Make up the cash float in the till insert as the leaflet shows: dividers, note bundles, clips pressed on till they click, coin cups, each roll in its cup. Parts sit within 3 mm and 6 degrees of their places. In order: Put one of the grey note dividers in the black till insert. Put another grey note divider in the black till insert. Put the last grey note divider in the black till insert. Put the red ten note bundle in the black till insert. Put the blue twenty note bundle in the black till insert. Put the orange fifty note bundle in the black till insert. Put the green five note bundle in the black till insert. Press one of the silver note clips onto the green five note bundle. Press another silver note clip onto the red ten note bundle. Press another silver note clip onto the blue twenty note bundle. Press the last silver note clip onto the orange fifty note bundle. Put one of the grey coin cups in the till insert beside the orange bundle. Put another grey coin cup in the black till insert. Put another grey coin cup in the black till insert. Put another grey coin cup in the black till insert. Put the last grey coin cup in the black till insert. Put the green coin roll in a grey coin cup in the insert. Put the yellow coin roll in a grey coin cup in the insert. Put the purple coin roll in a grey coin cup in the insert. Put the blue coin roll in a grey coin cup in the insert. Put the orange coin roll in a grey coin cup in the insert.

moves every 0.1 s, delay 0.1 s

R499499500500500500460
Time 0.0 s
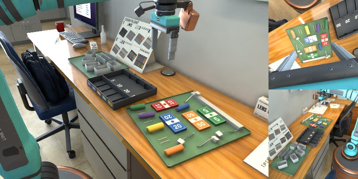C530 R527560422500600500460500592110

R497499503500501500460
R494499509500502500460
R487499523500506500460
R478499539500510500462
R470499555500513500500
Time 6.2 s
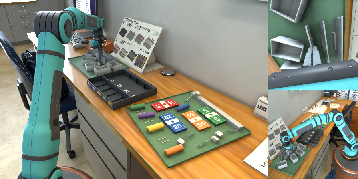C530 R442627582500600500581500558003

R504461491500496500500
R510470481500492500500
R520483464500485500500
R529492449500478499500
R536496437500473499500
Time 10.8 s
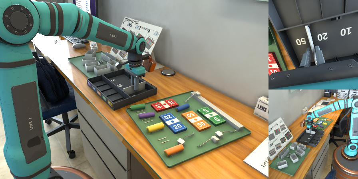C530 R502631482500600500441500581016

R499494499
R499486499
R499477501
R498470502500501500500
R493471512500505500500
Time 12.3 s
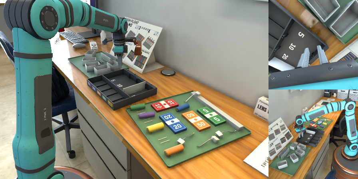C530 R479619529501600499507501600026

R466499567501529501500
R466499567501529501500
R466499567501529500500
R467499567500529500500
R467499567500528500500
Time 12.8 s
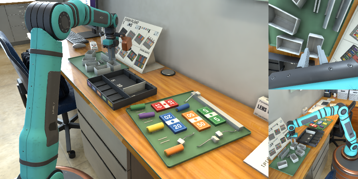C530 R464619560501600499551500586026

R469499563501527501500
R472500555501524501500
R479501542501519501500
R485505528501512500500
R492506515501506500500
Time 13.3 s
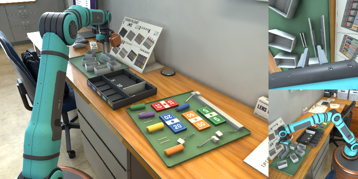C530 R451620585500600499579501562026

hold
hold
hold
R499503499500501500500
R499510499
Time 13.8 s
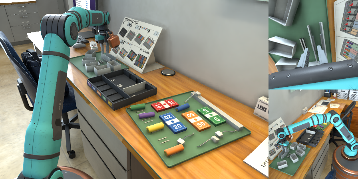C530 R450621588500600500581500559026

R499517499
R500520499
R500517499501500500500
R500511499
hold
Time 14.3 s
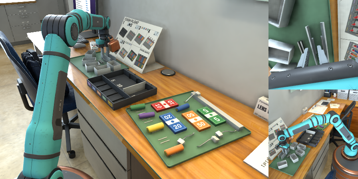C530 R450629588500600500581500558026

R499500499
hold
hold
R500498499500500500474
hold
hold
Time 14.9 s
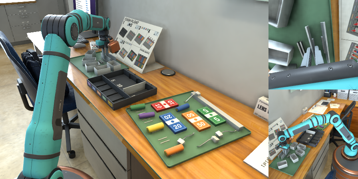C530 R450630588500600500581500558004

hold
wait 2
R500494499
R500486499
R500473499
R499461499
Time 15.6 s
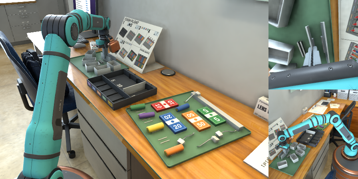C530 R450629588500600500581500558003

R501459494500498500500
R504465487500494500500
R511477473500487500500
R519488456500479499500
R526494441500472499500
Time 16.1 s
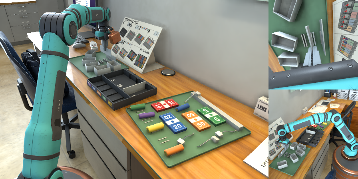C530 R452614584500600500577500564003

R530497431499468499500
R530498428499466499500
R531498428499465499500
R531498428499465499500
R532498428500465498500
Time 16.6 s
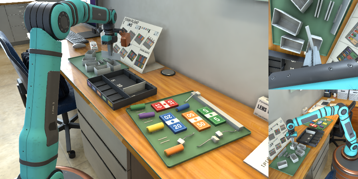C530 R465613555501600500538500593003

R531498427500465498500
R531498427500465498500
R531498428499465498500
R531498429500465499500
R529498432500467499500
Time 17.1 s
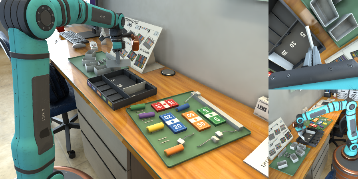C530 R479613523503600501484500599003

R526498438500471499500
R520501452500477498500
R514506467500484499500
R507511482500491499500
R503513492
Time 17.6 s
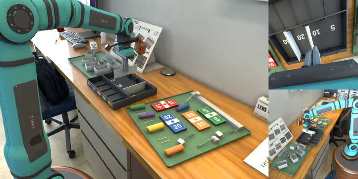C530 R490614499503600503445500583003

R500511497
hold
R500501499500500500500
hold
hold
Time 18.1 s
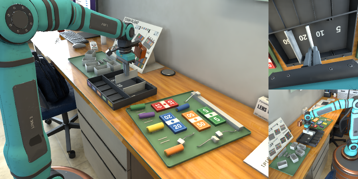C530 R491619497504600502442500581003

hold
R500500499
R500502499500499500500
R500505499
R499505498
R498504498
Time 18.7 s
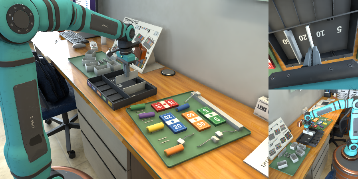C530 R492620497503600502441500581003

R498503497
R499504498499500501500
R499508499498500503500
R500515500498500504500
R500519499498500503500
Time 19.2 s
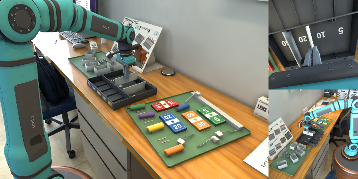C530 R491623497502600501441500581003

R500519499
R500514499
R500507499
hold
hold
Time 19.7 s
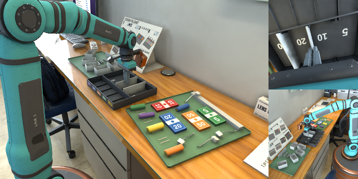C530 R491629497500600500441500581003

R500499499
R500494499
R500486499
R499477499
R499473499
R500475499
R500483499
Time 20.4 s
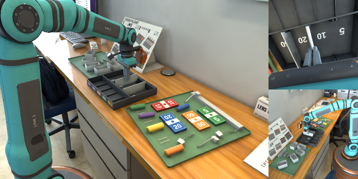C530 R491623497500600499441500581003

R500489499
R499494499
R499496499
hold
hold
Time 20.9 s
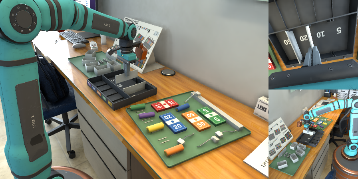C530 R491619497500600499441500581003

hold
R500500499502500498500
R500502500503500497500
R499504500503500497500
R499504499
R499504498
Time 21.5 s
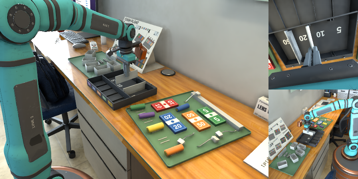C530 R491620497502600502441500581003

R499503498
R499504498499500501500
R500507499498500502500
R500514499498500503500
R500519500
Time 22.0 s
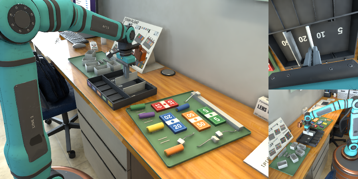C530 R491622497502600501441500581003

R500519499499500501500
R500515499
hold
hold
hold
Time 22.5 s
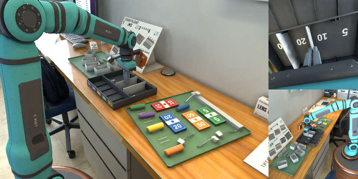C530 R491629497500600499441500581003

R499502499500500500515
R499502499500500500513
hold
hold
R500493499
R500486499
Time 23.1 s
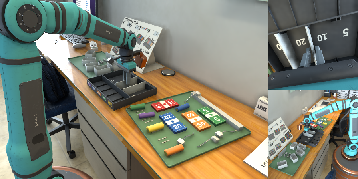C530 R491630497500600499441500581016

R499477501
R498470503501502500500
R495471512501506500500
R491480526500513500500
R485490544500520500510
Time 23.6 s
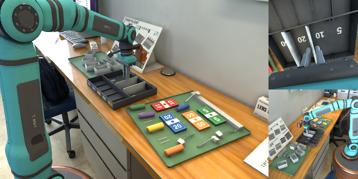C530 R491621498500600500444500583016

R481496558500527500500
R477498565500531500500
R476498568500533500500
R475499570501533500500
R476499570501533500500
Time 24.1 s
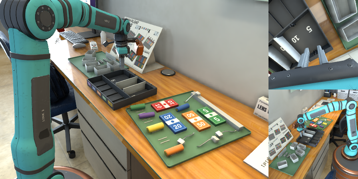C530 R482619523500600499481501598026

R476499570501533500500
R476499570501533500500
R475498570501533500500
R475498569501533500500
R476499569501533500500
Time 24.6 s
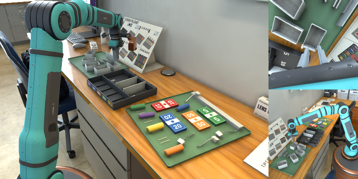C530 R471619555500600500532500595026

R477499569501532500500
R478500565500530500500
R480500557500527500500
R484502543501521500500
R490505528501514500500
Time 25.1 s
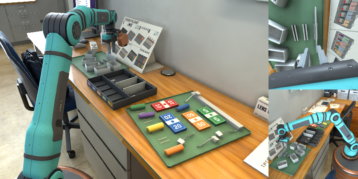C530 R461619586501600499573500569026

R495505514501507500500
R498503506
hold
R499499499
hold
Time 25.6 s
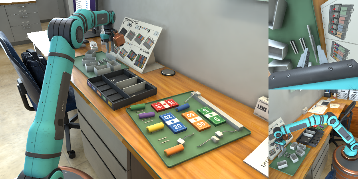C530 R458621594501600500581499559026

hold
R499504499500500501500
R499509499
R500517499
R500520499
R500517499
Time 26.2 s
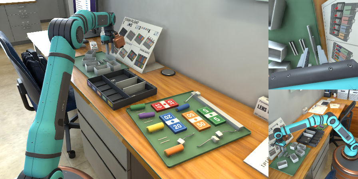C530 R458625594500600500581500559026

R499512499
hold
hold
hold
R500498499500500500474
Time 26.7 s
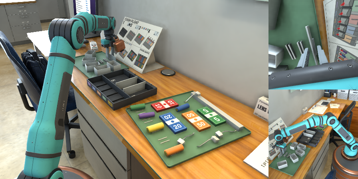C530 R458630594500600500581500559026

hold
hold
hold
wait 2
R499497499
R499490499
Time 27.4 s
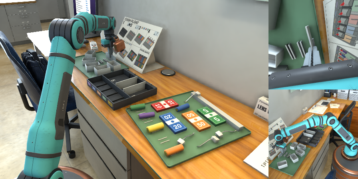C530 R458630594500600500581500559003

R500480498
R502466492500496500500
R504459482500491500500
R508461464500481500500
R513471447500472500500
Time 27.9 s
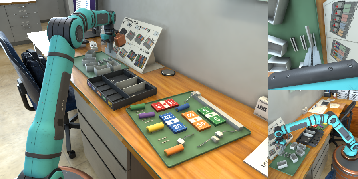C530 R459619590500600500577500564003

R518483433499465499500
R520492426499461499500
R519497424499460498500
R520498423499459498500
R520498423500459498500
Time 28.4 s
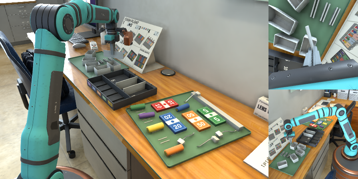C530 R467614560501600500530500595003

R520498423500459499500
R519498424500459499500
R519498426500460498500
R517498432500463498500
R515499441500468499500
